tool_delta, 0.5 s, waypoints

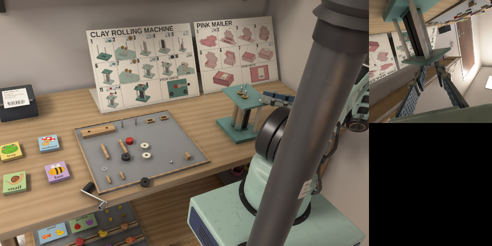R 328 527 939, -95 1 32, -32 -1 -95, 26. Base. Camera 698, 5 57 82, 100 -9 0

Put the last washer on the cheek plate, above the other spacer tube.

R475532533494504500500 B500500500
